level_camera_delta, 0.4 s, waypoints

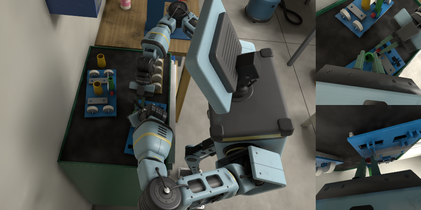R -17 980 602, -12 71 -70, 99 0 -16, 14. L -31 919 536, -35 81 47, 81 1 58, 22. Base. Camera 1023, 6 84 54, 100 -7 0

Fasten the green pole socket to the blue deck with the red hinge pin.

R497500486500500500486 L501503500500500499478
